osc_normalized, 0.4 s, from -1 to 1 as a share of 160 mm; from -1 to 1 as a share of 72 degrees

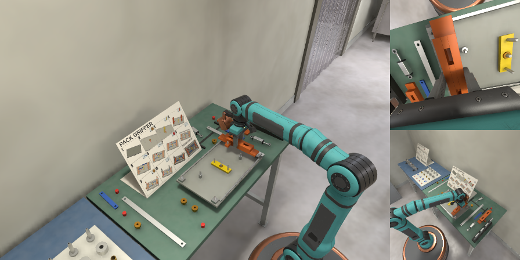R 540 -146 126, -1 0 -100, 1 100 0, 40. Base. Camera -21 850 1130, 50 -59 -63, -77 -63 -2

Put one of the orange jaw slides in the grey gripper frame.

[0.000, 0.002, -0.128, 0.000, 0.000, -0.003, 0.52, 0.000, 0.000, 0.000]
